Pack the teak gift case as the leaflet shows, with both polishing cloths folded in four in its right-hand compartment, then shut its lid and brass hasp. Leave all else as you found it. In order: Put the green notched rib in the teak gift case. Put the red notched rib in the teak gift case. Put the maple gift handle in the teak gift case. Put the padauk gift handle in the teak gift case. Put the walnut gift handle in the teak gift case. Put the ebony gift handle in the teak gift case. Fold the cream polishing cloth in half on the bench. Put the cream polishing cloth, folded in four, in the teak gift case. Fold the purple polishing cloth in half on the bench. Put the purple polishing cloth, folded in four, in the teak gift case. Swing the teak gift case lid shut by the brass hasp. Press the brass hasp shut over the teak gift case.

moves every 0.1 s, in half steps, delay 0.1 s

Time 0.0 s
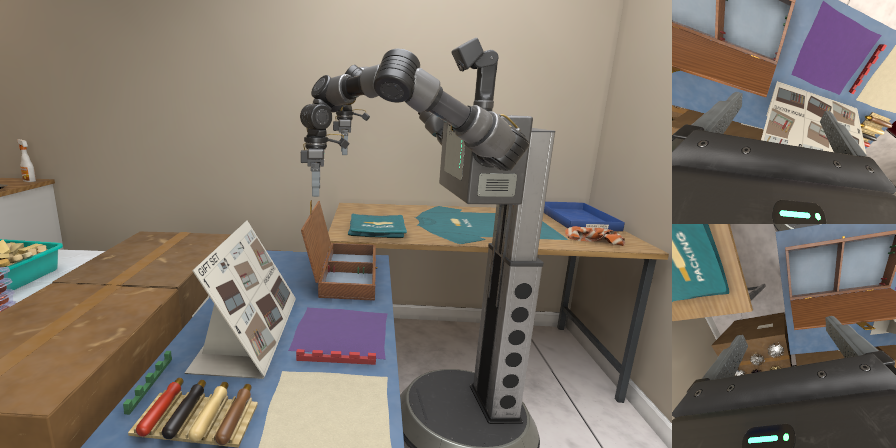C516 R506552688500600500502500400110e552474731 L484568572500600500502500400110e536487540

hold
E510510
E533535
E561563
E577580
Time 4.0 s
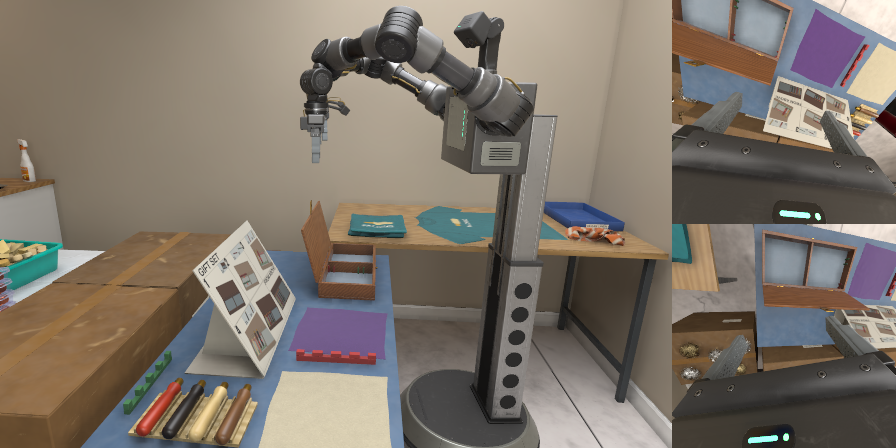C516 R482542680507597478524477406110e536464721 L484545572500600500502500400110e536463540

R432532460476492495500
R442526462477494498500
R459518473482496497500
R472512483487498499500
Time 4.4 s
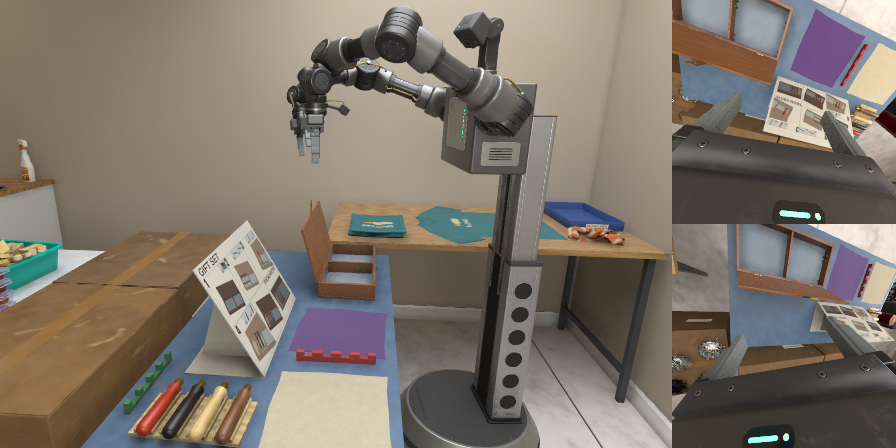C516 R467549672513592462529460413110e526477706 L484545572500600500502500400110e536463540

R485506490494500500500
R493502495
hold
hold
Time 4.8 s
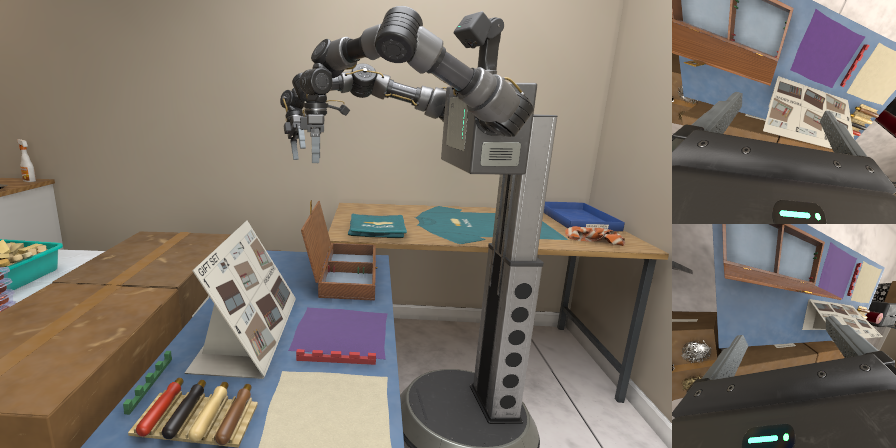C516 R463551669515589457529454416110e524482701 L484545572500600500502500400110e536463540

R500500500
hold
R500500500
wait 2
B500500497
B500500492
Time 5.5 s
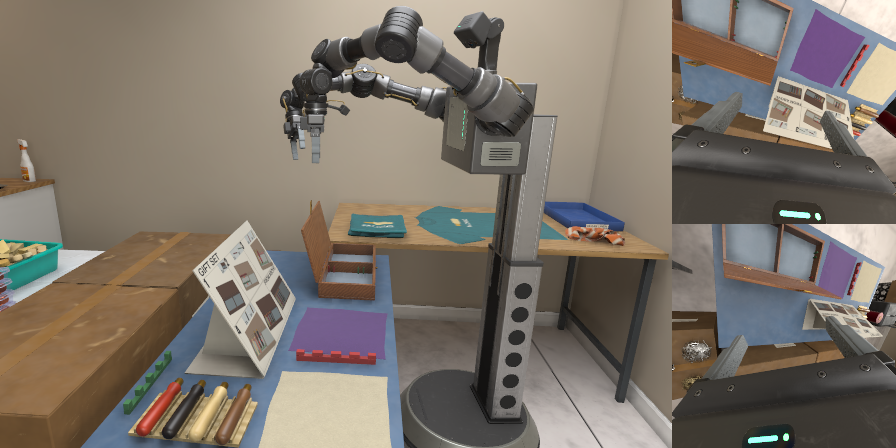C516 R463551669515589457529454416110e523482701 L484545572500600500502500400110e536463540

B500500485
B500500479
R501500504 L501500504 B500500473
R501500504 B500500467
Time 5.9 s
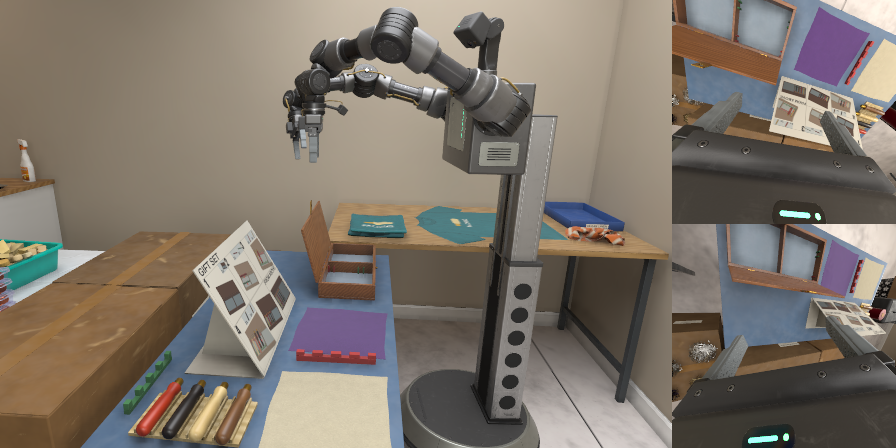C516 R465551675513589457526455415110e526482705 L482545578500600500498500400110e533463543

B500500462
R501500502 L499498502 B500500457
B500500452
B500500446
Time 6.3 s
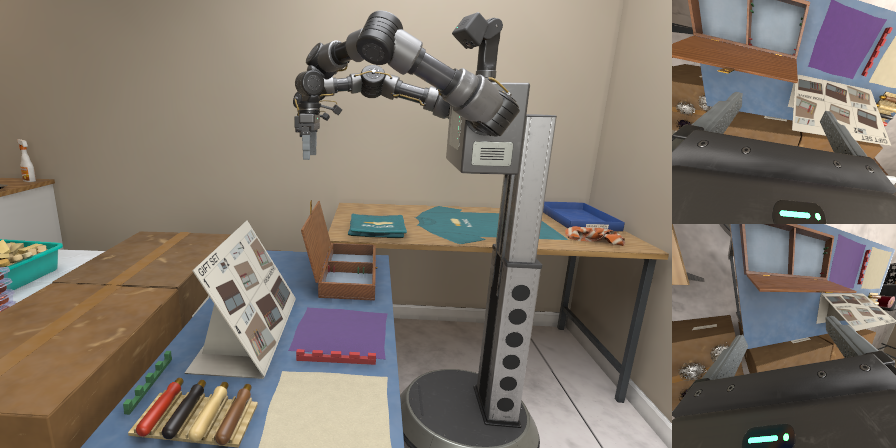C516 R471551694508589455517455412110e536482716 L478545595500600500487500401110e525463555

B500500442
B500500438
R504498502 L502500502 B500500434
L502500502 B500500429
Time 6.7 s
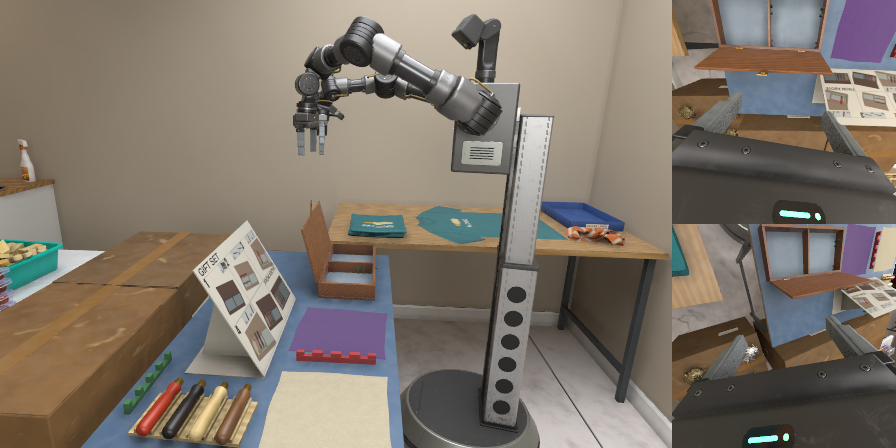C516 R485551721500589455502455411110e553482732 L474545622500600500471500404110e514463574

B500500427
B500500422
B500500420
R502500502 B500500418
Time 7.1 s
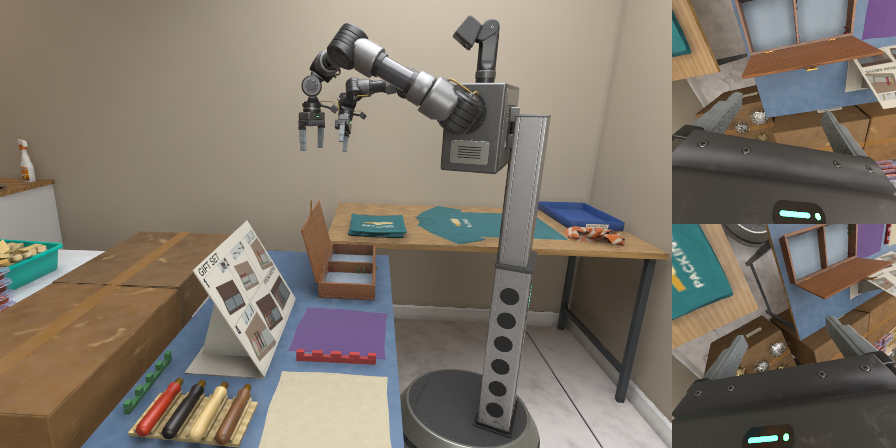C516 R509551750491589456482455413110e578482747 L477545656500600500451500413110e506463602

B500500416
L502498499 B500500414
B500500414
B500500414
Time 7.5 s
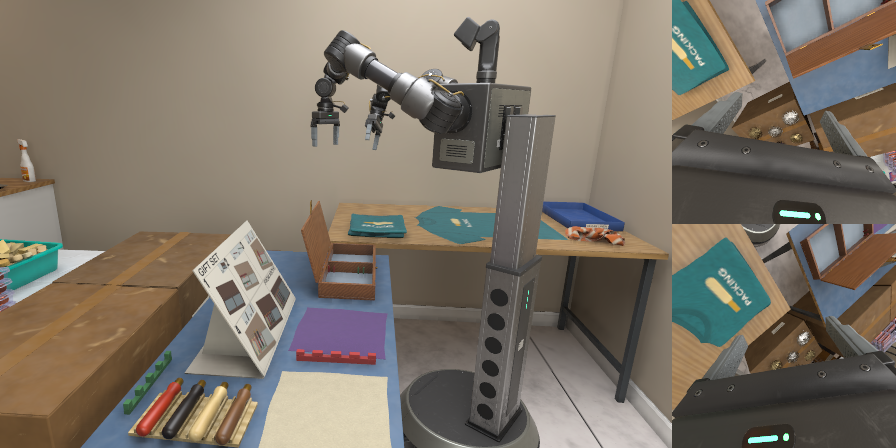C516 R544551777480589459461454420110e609482757 L490545694500600500431500428110e504463634

B500500413
B500500413
B500500412
B500500414
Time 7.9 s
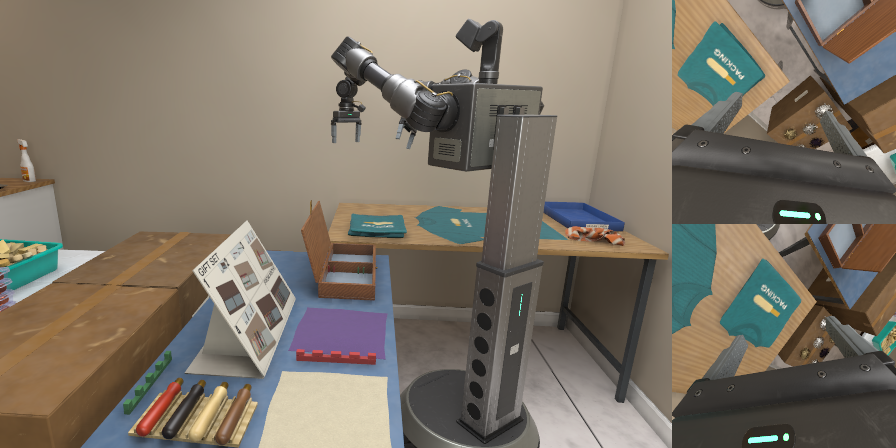C516 R586551795470589466442454433110e644482758 L512545728500600500415500448110e510463667

B500500417
B500500417
B500500420
B500500423
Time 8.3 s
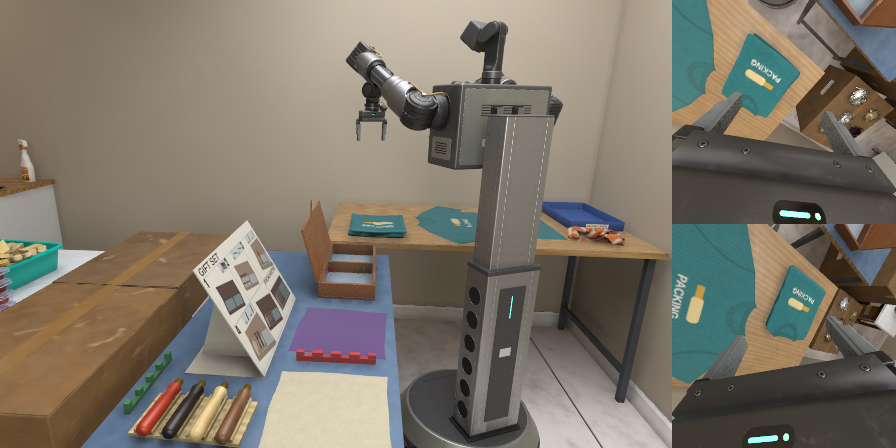C516 R630551801462589474427454449110e676482751 L542545755500600500404500471110e524463696

B500500427
B500500430
B500500433
B500500437
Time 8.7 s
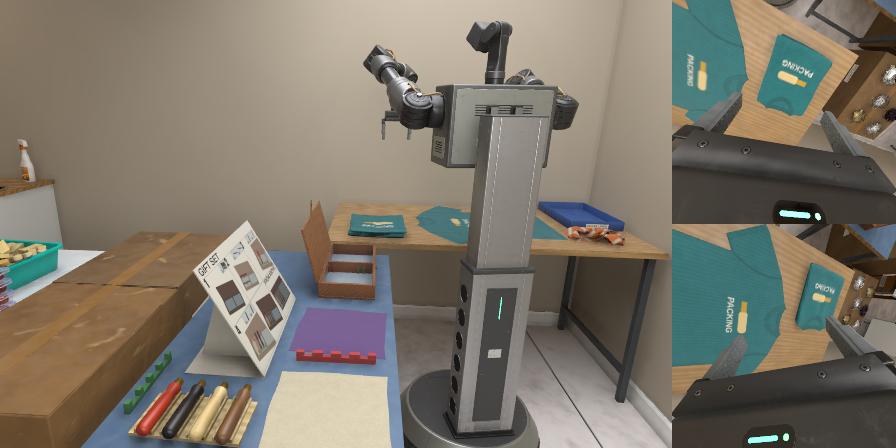C516 R668551798458589483418454466110e703482739 L572545772500600500400500493110e543463718

R498498499 B500500442
L496500499 B500500447
R496500499 B500500452
B500500457
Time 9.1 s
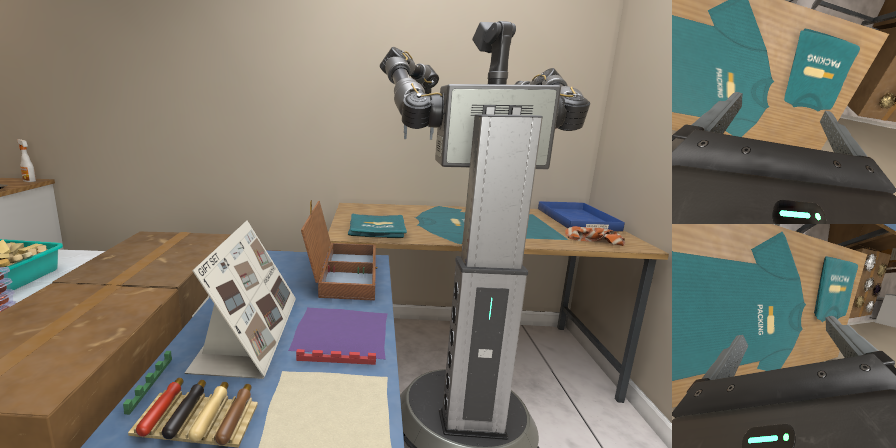C516 R695551790455589490413454480110e721482725 L596545780500600500400500508110e560463732

B500500463
B500500468
B500500473
L498498498 B500500480
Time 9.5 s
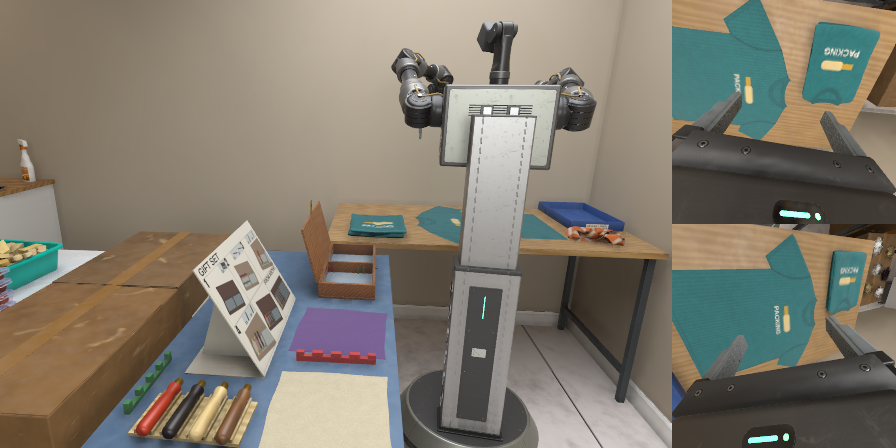C516 R714551781455589496411454491110e732482714 L615545783500600500402500521110e573463740

R498498502 L496498500 B500500486
R496498502 L494500499 B500500492
R494500501 B499500497
B494500500
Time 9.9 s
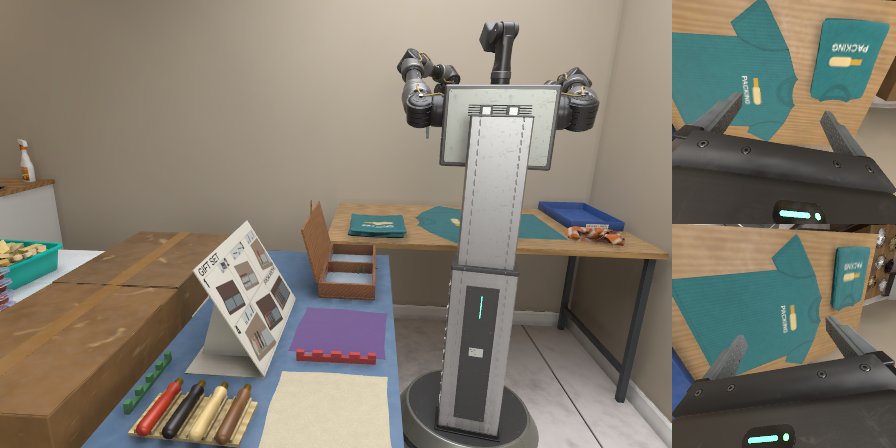C516 R723551776454589498411454496110e736482709 L624544784500600500403500526110e577463743

B487500501
B479500501
B471500500
B463500500
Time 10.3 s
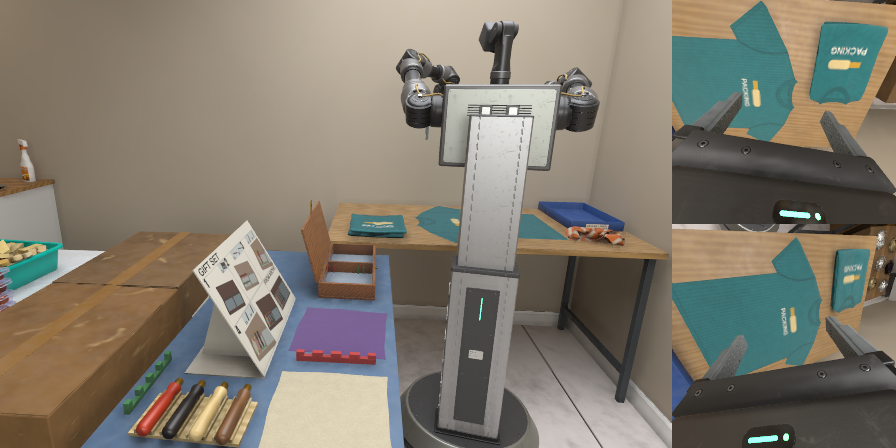C516 R722552774454589498411454496110e734483705 L623545781500600499403500526110e576463738

B457500500
B451500501
B444500501
B439500501
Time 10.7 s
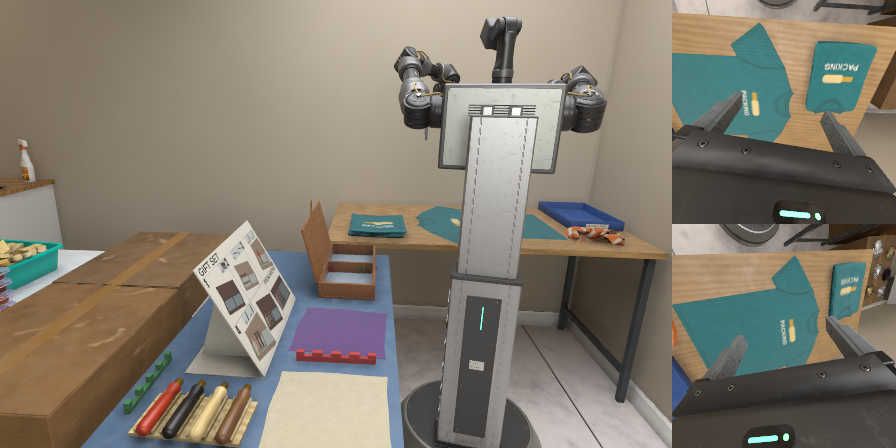C516 R717551755455589498411454496110e730483688 L617545762500600500403500526110e571463721

L499496494 B436500500
B433500500
B430500500
B427500501
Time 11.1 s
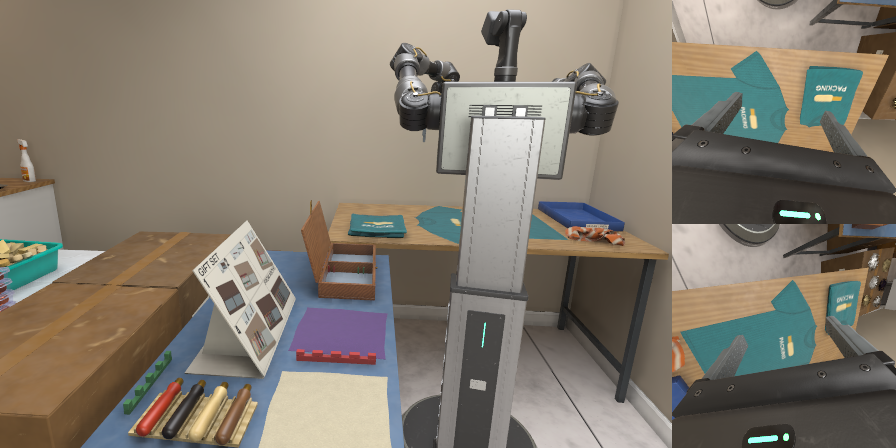C516 R709551728455589498411455495110e722482662 L610544735500600500403500526110e564463694

B427500501
B428500501
B428500500
B431500500
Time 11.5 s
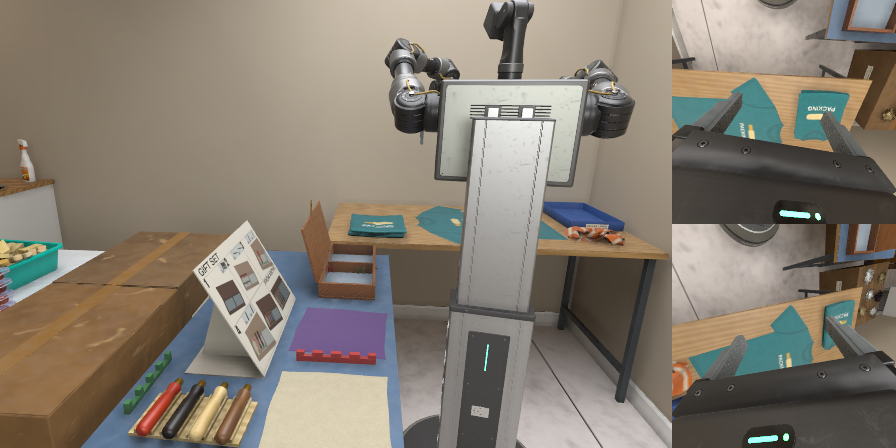C516 R701551698455589498411455495110e714483631 L602545705500600500403500526110e556463664

B433500500
B435500501
B442500501
B447500500
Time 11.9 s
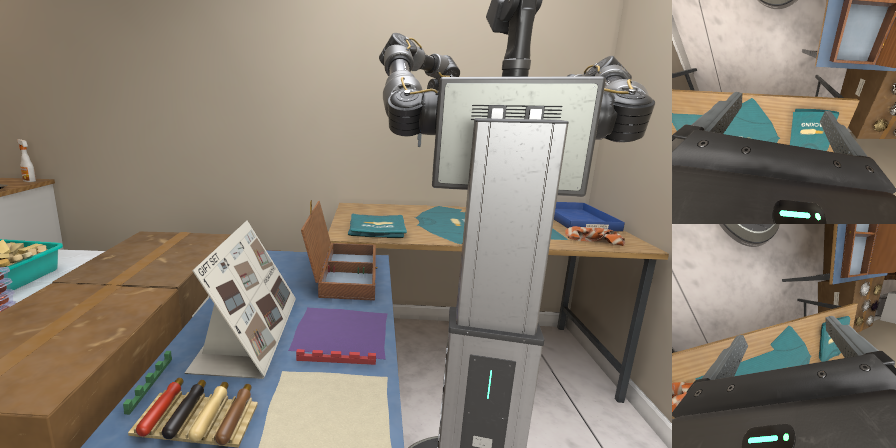C516 R693551670455589498411455495110e707483604 L594544677500600500403500526110e548463636

B452500500
B458500500
B465500500
B472500500
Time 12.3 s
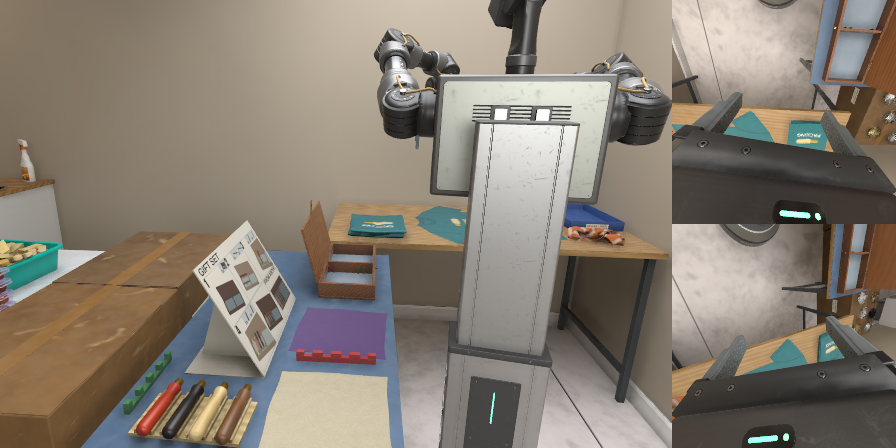C516 R688551650455589498411455495110e701482584 L588544657500600500403500526110e543463616

B480500500
B489500500
B496500502
B499500510
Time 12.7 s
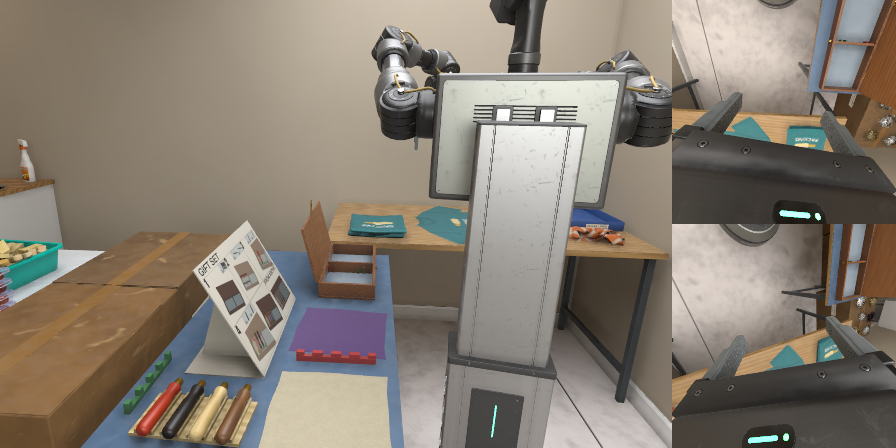C516 R685551641455589498411455495110e699482575 L586544648500600500403500526110e540463607

B500500523
B501500538
R490496499 L490498497 B501500550
B500500561
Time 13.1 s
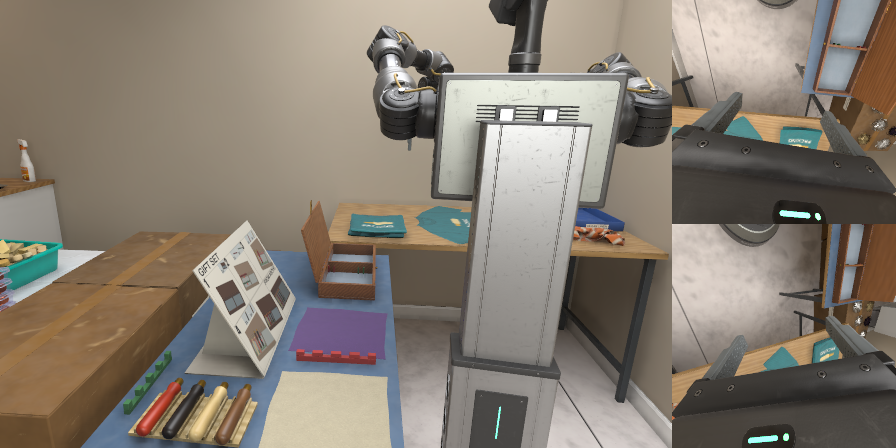C516 R677552647454589495412454490110e694483581 L578545648500600500402500520110e533463603

L492500500 B499500569
L496500499 B500500573
R500500500 B500500575
B500500574
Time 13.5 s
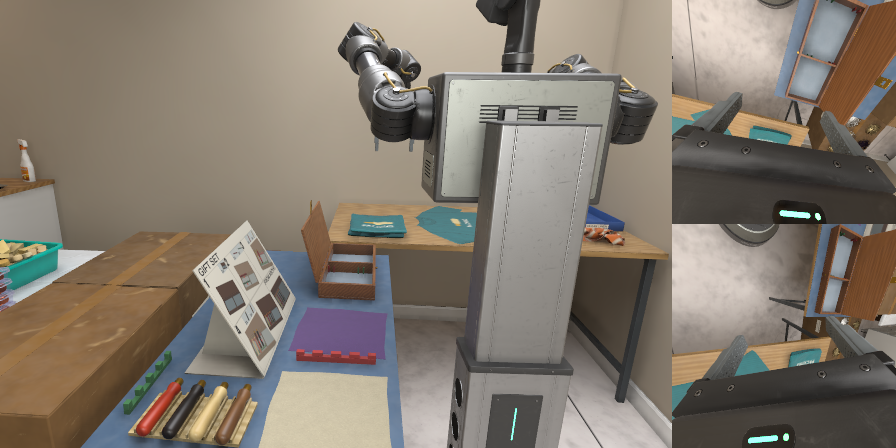C516 R648551658456589487415455475110e674483598 L550545642500600500400500503110e512463589

B500500567
B500500560
B500500550
R506500499 B500500538
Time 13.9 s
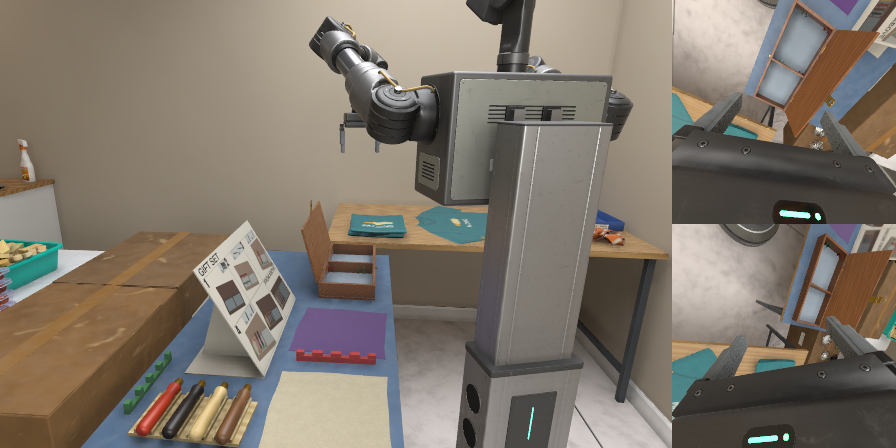C516 R608551665460589478422455456110e650483611 L516545627500600500402500480110e494463570

R507500500 L506500502 B500500523
R509500501 B500500509
R509500501 L508498503
L506498502
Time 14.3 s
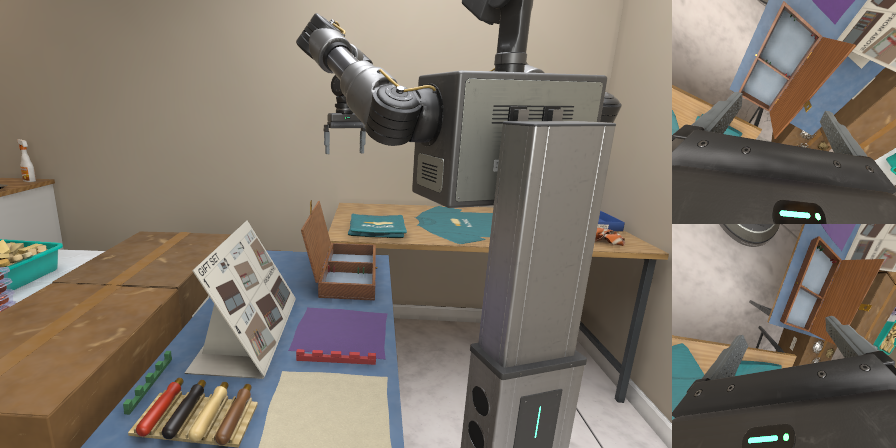C516 R594551666462589475426455450110e641483615 L506545620500600500404500472110e488463561

hold
hold
hold
hold
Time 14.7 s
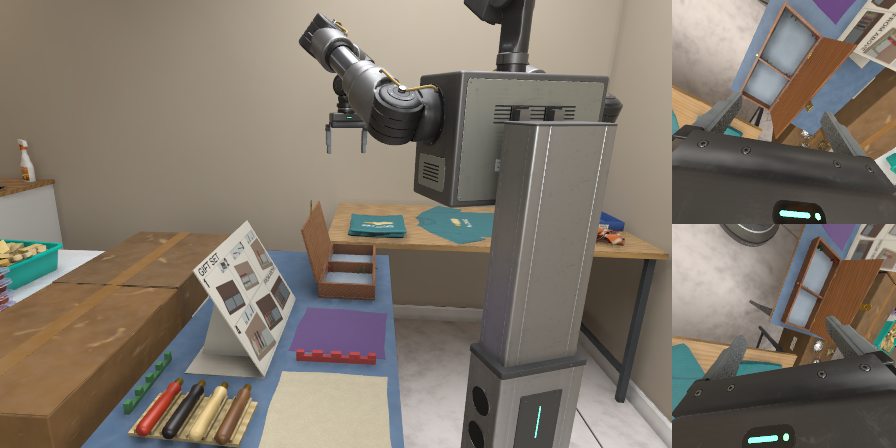C516 R596551666462589475426454450110e641483615 L507545621500600500404500472110e489463562

hold
hold
L492506484504506501500
L481516464507512500500
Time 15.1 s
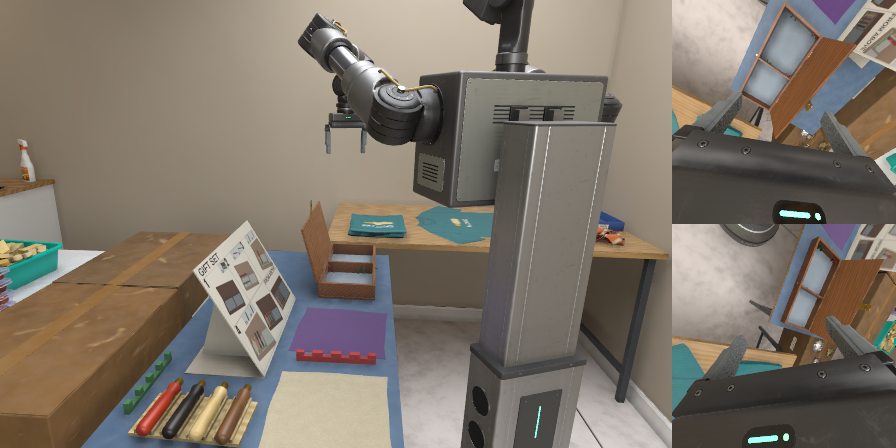C516 R595551666462589475426455450110e641483615 L507545621500600500404500472110e489463562

L470524443512520501500
L461530427514526501500
L458534418517530500500
L458534415519532501500e408516413
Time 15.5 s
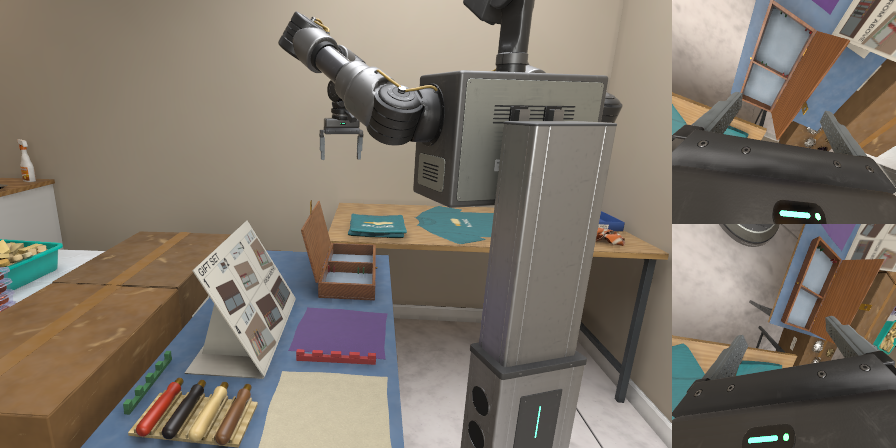C516 R595551666462589475426454450110e641483615 L501550610499600508401501486110e473464552

L462532420519532501500e419518411
L465532425518530503460
L463534421516528502460
L458534415513526499460e421566398
